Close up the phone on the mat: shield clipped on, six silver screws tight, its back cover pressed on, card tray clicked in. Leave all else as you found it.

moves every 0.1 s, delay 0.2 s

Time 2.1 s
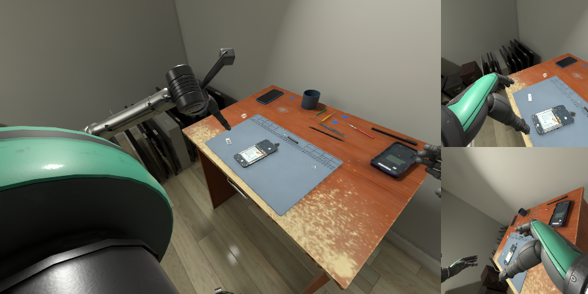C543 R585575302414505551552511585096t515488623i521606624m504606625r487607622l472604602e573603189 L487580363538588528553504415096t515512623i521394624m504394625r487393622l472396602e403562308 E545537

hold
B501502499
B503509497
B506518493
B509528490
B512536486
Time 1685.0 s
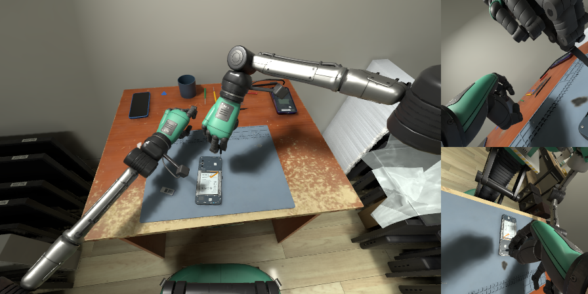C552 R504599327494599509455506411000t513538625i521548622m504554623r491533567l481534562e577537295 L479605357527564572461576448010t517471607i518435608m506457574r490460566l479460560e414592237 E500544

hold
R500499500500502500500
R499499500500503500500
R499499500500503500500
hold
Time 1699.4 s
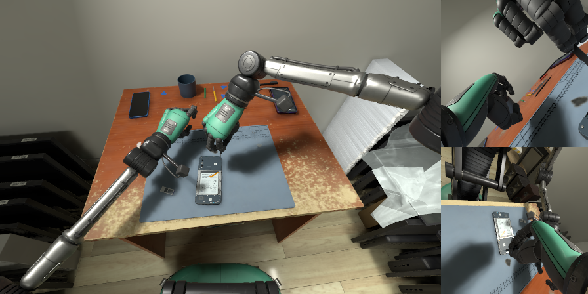C552 R504599326498599510431506428000t513538625i521548622m504554623r491533567l481534562e584537293 L479605356527564572461576448010t517471607i518435608m506457574r490460566l479460560e414592237 E500544

R499500499500514500500e510496496
R499501499500517500500
R499500499500518500500
R499501499500518500500
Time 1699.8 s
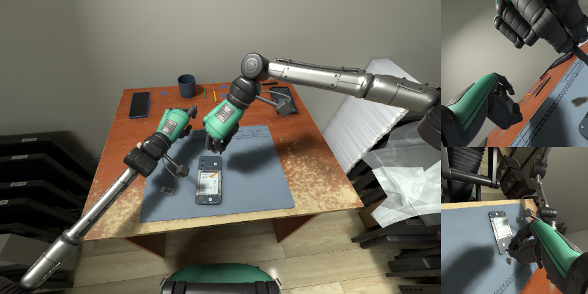C552 R503599326500599511420506441000t513538625i521548622m504554623r491533567l481534562e587536291 L479605356527564572461576448010t517471607i518435608m506457574r490460566l479460560e414592237 E500544

R498500500500518500500
R498500500500518500500
R498501500500518500500e509493496
R499501499500518500500
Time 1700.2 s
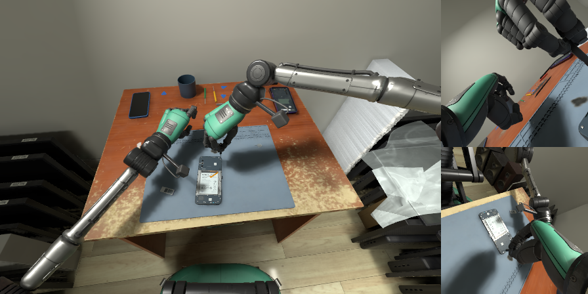C552 R502599326503599510407506463000t513538625i521548622m504554623r491533567l481534562e591535289 L479605357527564572461576448010t517471607i518435608m506457574r490460566l479460560e414592237 E500544

R499500500500518500500
R499500500499518500500
R499500500500518500500
R499501500500518500500
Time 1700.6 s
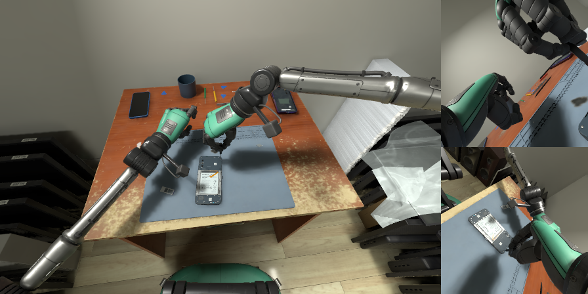C552 R502599326505599509401506488000t513538625i521548622m504554623r491533567l481534562e594532288 L479605357527564572461576448010t517471607i518435608m506457574r490460566l479460560e414592237 E500544

R499501500500516500500e502490499
R499501500500512500500
R499500500500507500500
hold
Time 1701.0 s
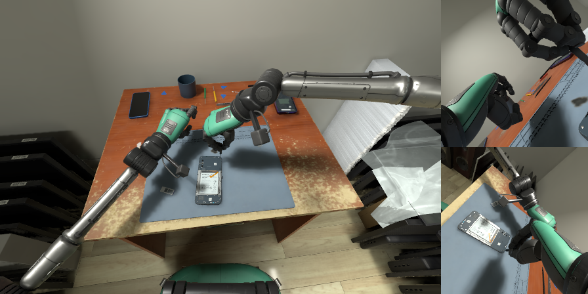C552 R502599326507599508401506509000t513538625i521548622m504554623r491533567l481534562e595528287 L479605357527564572461576448010t517471607i518435608m506457574r490460566l479460560e414592237 E500544

hold
hold
R500501500500504500500
R499501501500509500500
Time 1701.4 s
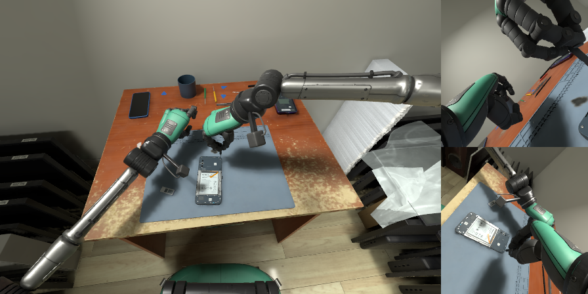C552 R502599326507599508401506512000t513538625i521548622m504554623r491533567l481534562e595528287 L479605357527564572461576448010t517471607i518435608m506457574r490460566l479460560e414592237 E500544

R499500501500513500500
R499500501500516500500
R499500501500518500500
R498501500500518500500
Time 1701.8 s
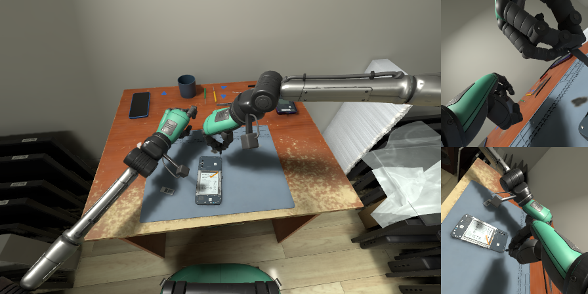C552 R501599326508599506404506528000t513538625i521548622m504554623r491533567l481534562e596527287 L479605357527564572461576448010t517471607i518435608m506457574r490460566l479460560e414592237 E500544

R498501500500518500500
R499500500500517500500e497497502
R500500501499515500500
R500501501499512499500
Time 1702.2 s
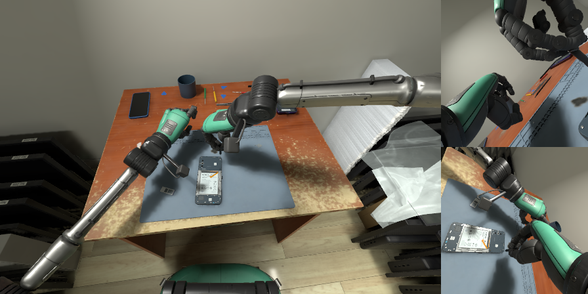C552 R501599326510599504414506551000t513538625i521548622m504554623r491533567l481534562e595526288 L479605357527564572461576448010t517471607i518435608m506457574r490460566l479460560e414592237 E500544

R499501500500507500500
hold
R500500500
hold
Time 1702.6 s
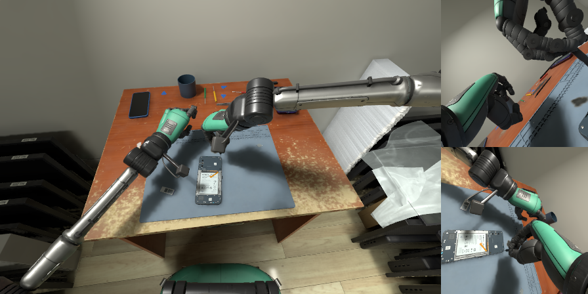C552 R501599326510599503420506560000t513538625i521548622m504554623r491533567l481534562e594526288 L479605356527564572461576448010t517471607i518435608m506457574r490460566l479460560e414592237 E500544

hold
R500501500500504500500
R500501501500509500500
R499500501500513500500
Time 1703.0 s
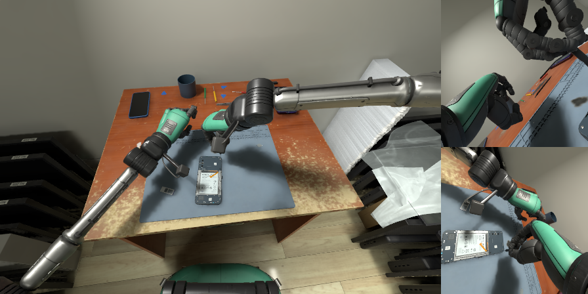C552 R501599327510599502421506561000t513538625i521548622m504554623r491533567l481534562e594526288 L479605357527564572461576448010t517471607i518435608m506457574r490460566l479460560e414592237 E500544

R499500501499516500500
R499501501499517499500
R499501501500518499500
R499500501500518500500e490500505
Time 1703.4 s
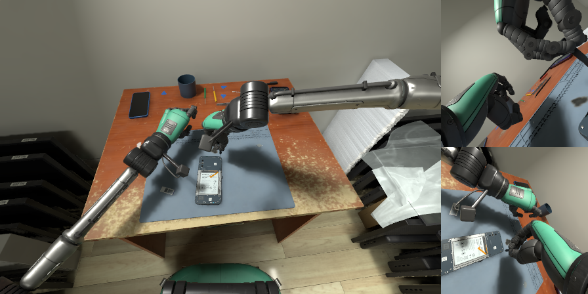C552 R501599327511599499436507576000t513538625i521548622m504554623r491533567l481534562e592527290 L479605357527564572461576448010t517471607i518435608m506457574r490460566l479460560e414592237 E500544

R500500501500517500500
R500501501500515500500
R500501500500512500500
R500501500500507500500
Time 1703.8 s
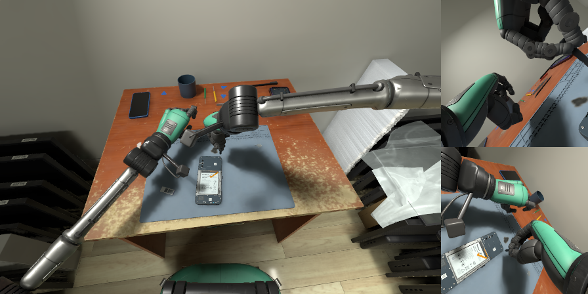C552 R500599327510599497455507589000t513538625i521548622m504554623r491533567l481534562e588528291 L479605357527564572461576448010t517471607i518435608m506457574r490460566l479460560e414592237 E500544

hold
hold
hold
R500501500500504499500
R500501500500508499500
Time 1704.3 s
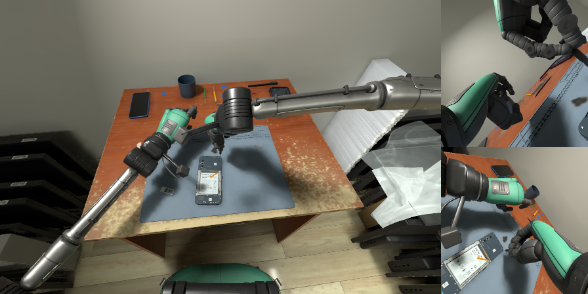C552 R500599327510599497461507592000t513538625i521548622m504554623r491533567l481534562e587528292 L479605357527564572461576448010t517471607i518435608m506457574r490460566l479460560e414592237 E500544

R500501501500513500500
R500501501499516500500
R500501501499517500500
R500501501500518500500e487500505
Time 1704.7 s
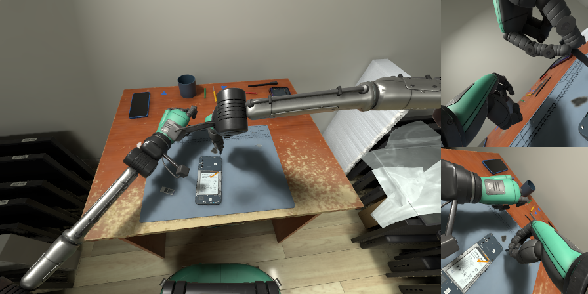C552 R500599328510599494479508598000t513538625i521548622m504554623r491533567l481534562e584529293 L479605357527564572461576448010t517471607i518435608m506457574r490460566l479460560e414592237 E500544

R500501501500518500500
R501501501500517499500
R501501501499515499500
R500501501500512500500
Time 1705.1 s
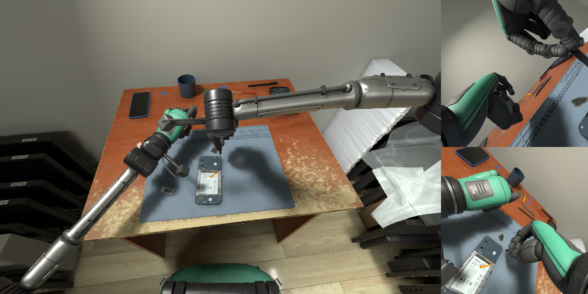C552 R501599328508599492503507600000t513538625i521548622m504554623r491533567l481534562e579530295 L479605357527564572461576448010t517471607i518435608m506457574r490460566l479460560e414592237 E500544

R500501501500507500500
hold
hold
R500499499499501501500
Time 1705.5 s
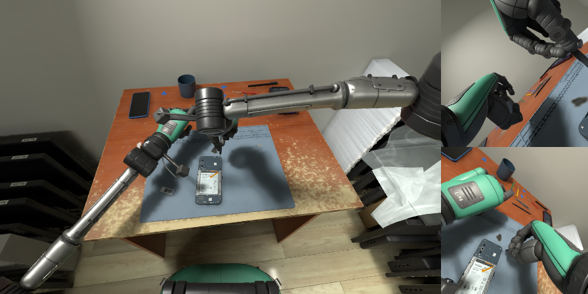C552 R501599329508599492512507599000t513538625i521548622m504554623r491533567l481534562e577531296 L479605357527564572461576448010t517471607i518435608m506457574r490460566l479460560e414592237 E500544

R500498499
R500498499499497501500
R500497499500491500500
R500497498500482500500
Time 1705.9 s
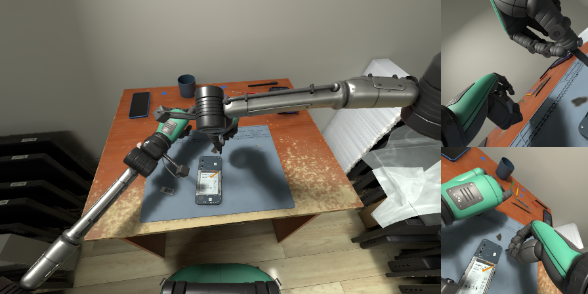C552 R500598328507599491512509599000t513538625i521548622m504554623r491533567l481534562e577531295 L479605357527564572461576448010t517471607i518435608m506457574r490460566l479460560e414592237 E500544

R500499498500472500500e519493494
R500500497500460501500
R501499497501451501500
R501499496501447501500e529493486
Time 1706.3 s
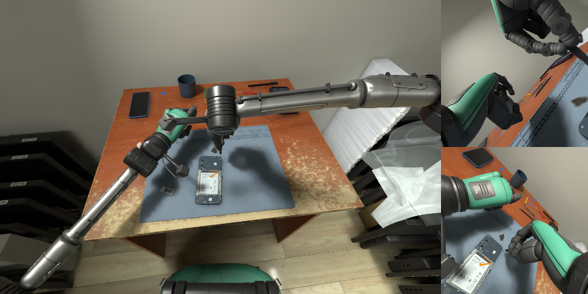C552 R500598327510599494467509594000t513538625i521548622m504554623r491533567l481534562e585529293 L479605356527564572461576448010t517471607i518435608m506457574r490460566l479460560e414592237 E500544

R502499496500447501500e523491488
R502499497500450501500e516487491
R502500498500454501500
R502499499501456501500
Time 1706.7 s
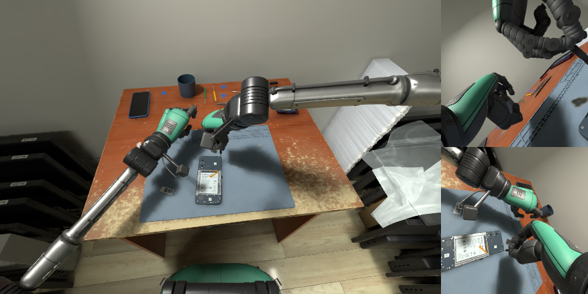C552 R501598326511599501418509556000t513538625i521548622m504554623r491533567l481534562e594525288 L479605356527564572461576448011t517471607i518435608m506457574r490460566l479460560e413592237 E500544

R502500499500456501500
R503499500500456501500
R504500500500452501500
R504500500500448501500
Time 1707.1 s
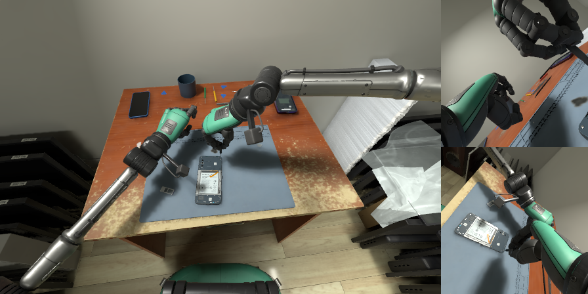C552 R502598326507599508401508492000t513538625i521548622m504554623r491533567l481534562e594528288 L479605356527564572461576448010t517471607i518435608m506457574r490460566l479460560e414592237 E500544

R503500500500445501500
R502500501501445500500e465509515
R503500501501445500500
R503500502501447500500
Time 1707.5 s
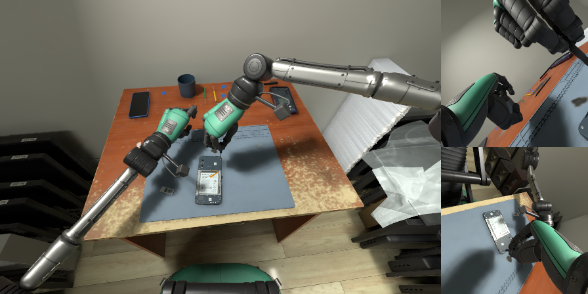C552 R503598326498599511433507426000t513538625i521548622m504554623r491533567l481534562e585535292 L479605356527564572461576448010t517471607i518435608m506457574r490460566l479460560e413592237 E500544

R502500502500454500500e462498510
R501500502500464500500
R501500502501480499500
R501501500501495499500
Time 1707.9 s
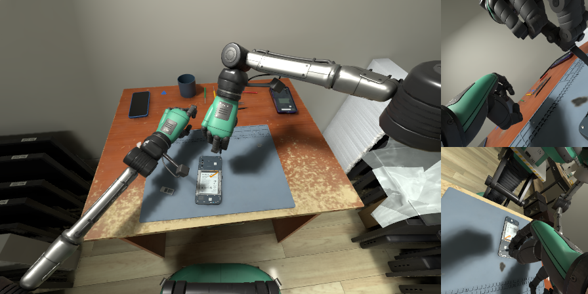C553 R504598327492599507484506401000t513538625i521548622m504554623r491533567l481534562e570535296 L479604356527564572461576448010t517471607i518435608m506457574r490460566l479460560e414591237 E500544

R501501500501505499500
R500501500500507499500
R500501500
R500500500500502500500
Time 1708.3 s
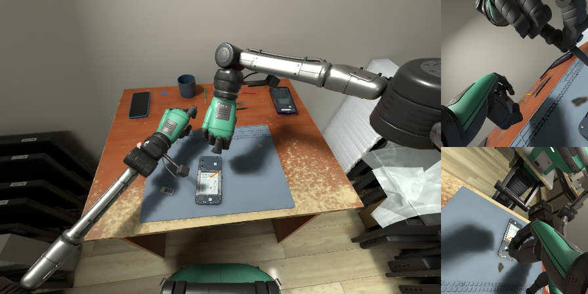C552 R504598327493599508481507402000t513538625i521548622m504554623r491533567l481534562e570536297 L479605356527564572461576448010t517471607i518435608m506457574r490460566l479460560e414592237 E500544

hold
hold
hold
R500500499500502500500
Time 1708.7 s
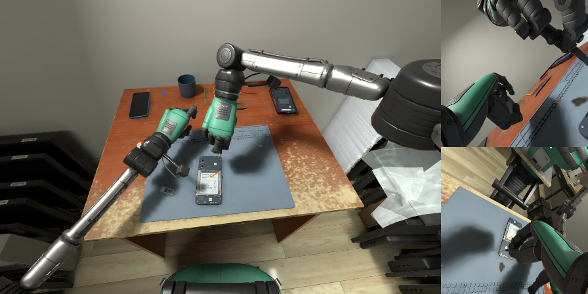C552 R504598327493599508479507402000t513538625i521548622m504554623r491533567l481534562e571536297 L479605356527564572461576448010t517471607i518435608m506457574r490460566l479460560e414592237 E500544

R499500499500503500500
R500500500500503500500
hold
hold
hold
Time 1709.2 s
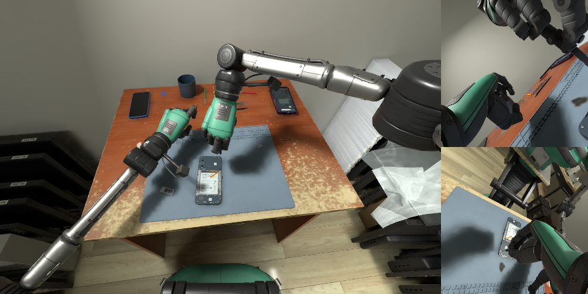C552 R504599327494599509476507403000t513538625i521548622m504554623r491533567l481534562e571536296 L479605356527564572461576448010t517471607i518435608m506457574r490460566l479460560e414592237 E500544

R500500499500502500500
R500499499500503500500
R500499500500503500500
hold
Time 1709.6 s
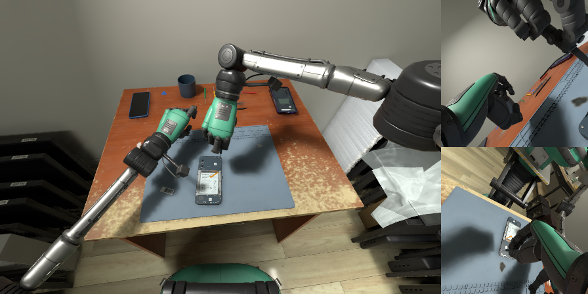C552 R504599327494599509474507404000t513538625i521548622m504554623r491533567l481534562e572536296 L479605356527564572461576448010t517471607i518435608m506457574r490460566l479460560e414592237 E500544

R499500500
hold
hold
R500500499500502500500
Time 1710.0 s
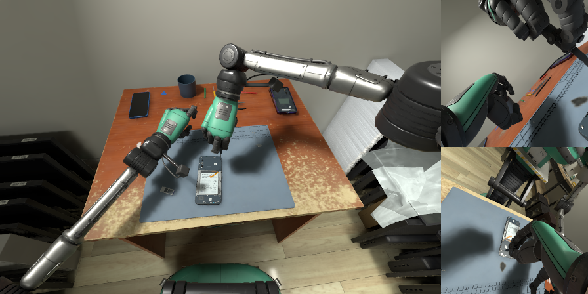C552 R504599327494599509473507404000t513538625i521548622m504554623r491533567l481534562e572536296 L479605357527564572461576448010t517471607i518435608m506457574r490460566l479460560e414592237 E500544

R500500499500503500500
R500499499500503500500
R500499500
hold
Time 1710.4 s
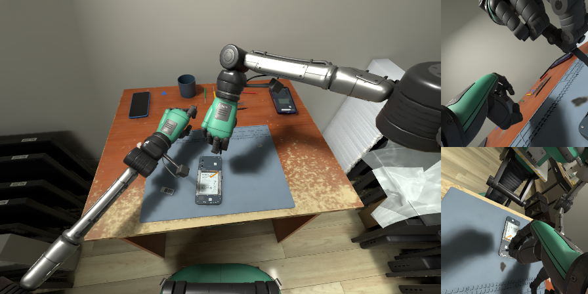C552 R504599327494599509470507405000t513538625i521548622m504554623r491533567l481534562e573536296 L479605356527564572461576448010t517471607i518435608m506457574r490460566l479460560e414592237 E500544

hold
hold
R500500499500502500500
R500500499500503500500
R500500500500503500500
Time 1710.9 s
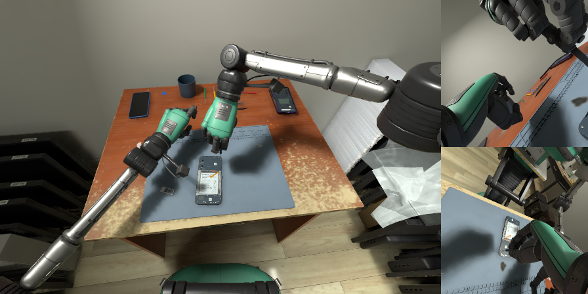C552 R504599327494599509469507405000t513538625i521548622m504554623r491533567l481534562e573536296 L479605356527564572461576448010t517471607i518435608m506457574r490460566l479460560e414592237 E500544

R500499500
hold
hold
hold
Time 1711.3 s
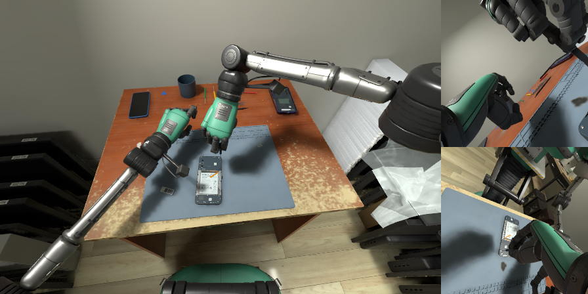C552 R504599327495599509466507406000t513538625i521548622m504554623r491533567l481534562e574537296 L479605357527564572461576448010t517471607i518435608m506457574r490460566l479460560e414592237 E500544

R500500500500502500500
R500500500500503500500
R500500500500503500500
hold
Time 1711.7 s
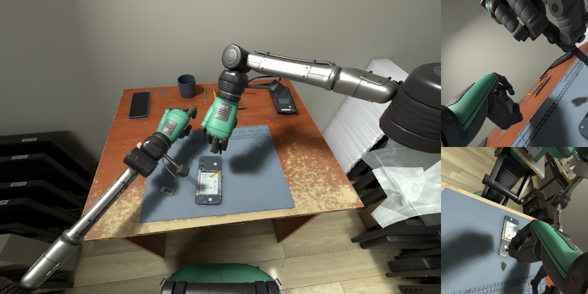C552 R504599327495599509464507407000t513538625i521548622m504554623r491533567l481534562e574537296 L479605356527564572461576448010t517471607i518435608m506457574r490460566l479460560e414592237 E500544

hold
R499499499500502500500
R499499499500503500500
hold
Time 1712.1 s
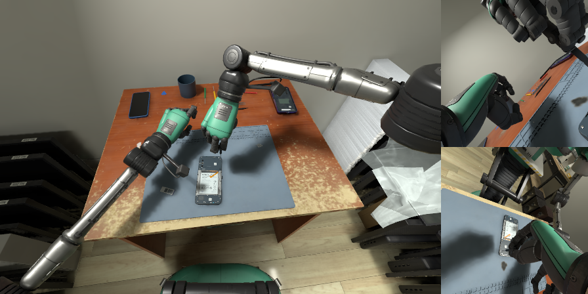C552 R504599327495599509462507408000t513538625i521548622m504554623r491533567l481534562e574537296 L479605357527564572461576448010t517471607i518435608m506457574r490460566l479460560e414592237 E500544

R500500500500501500500
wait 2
R501500500
hold
R500501500
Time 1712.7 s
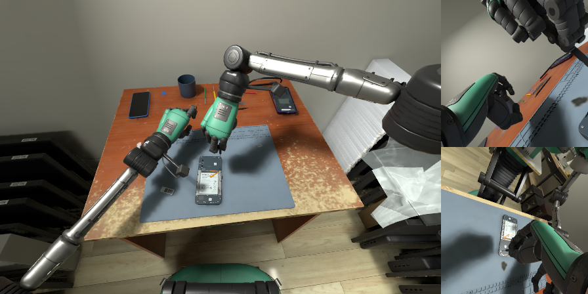C552 R503599327495599509460507409000t513538625i521548622m504554623r491533567l481534562e575537295 L479605356527564572461576448010t517471607i518435608m506457574r490460566l479460560e414592237 E500544

hold
hold
hold
R500500499e501496500
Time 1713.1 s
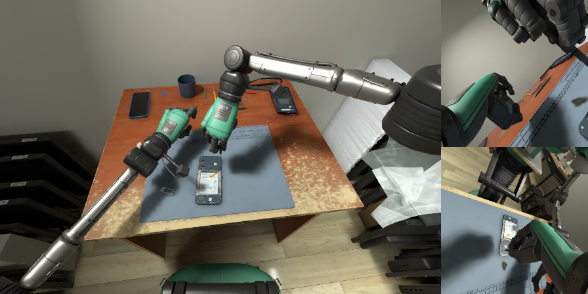C552 R503599327495599509460507409000t513538625i521548622m504554623r491533567l481534562e575537295 L479605356527564572461576448010t517471607i518435608m506457574r490460566l479460560e414592237 E500544

R500499499
R500498500500501500500
R500499500500502500500
R500499500500504500500
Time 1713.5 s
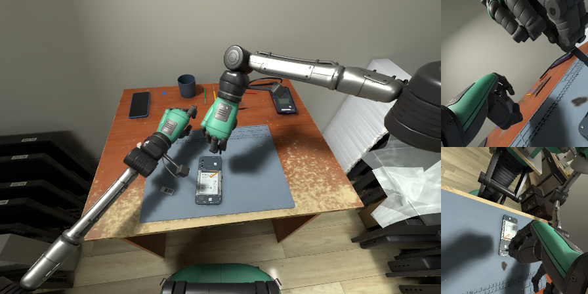C552 R503599327495599509460507409000t513538625i521548622m504554623r491533567l481534562e575536296 L479605356527564572461576448010t517471607i518435608m506457574r490460566l479460560e414592237 E500544

R500500499500504500500
R500500499500503500500
hold
R500500500
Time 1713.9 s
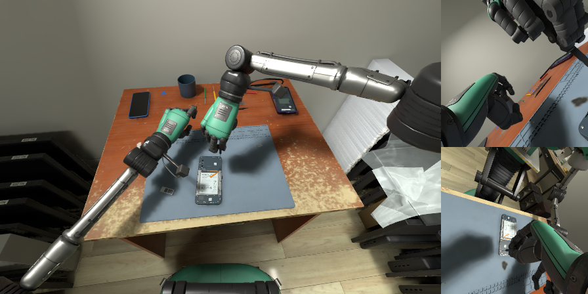C552 R503598327496599510455507411000t513538625i521548622m504554623r491533567l481534562e576536295 L479605356527564572461576448010t517471607i518435608m506457574r490460566l479460560e414592237 E500544

hold
hold
R500500500500502500500
R500499499500504500500
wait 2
